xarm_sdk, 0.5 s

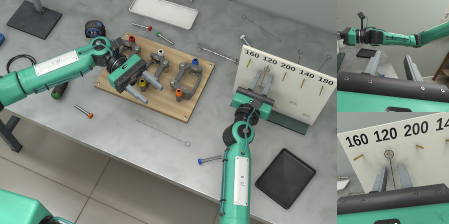R 740 -525 999, 99 -16 0, -16 -99 0, 26. L 575 -229 1037, -46 -89 0, -89 46 1, 50. Camera 2 -476 2126, 43 15 -89, 29 -96 -2
right.set_servo_cartesian([739.8, -525.4, 998.7, 65.5, -89.8, 105.6])
right.set_gripper_position(199)
left.set_servo_cartesian([575.5, -228.9, 1036.9, 83.0, -89.4, -20.1])
left.set_gripper_position(389)

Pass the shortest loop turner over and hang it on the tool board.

right.set_servo_cartesian([674.4, -514.4, 998.8, 37.5, -89.9, 133.7])
right.set_gripper_position(383)
left.set_servo_cartesian([575.1, -229.1, 1037.0, 83.0, -89.4, -20.1])
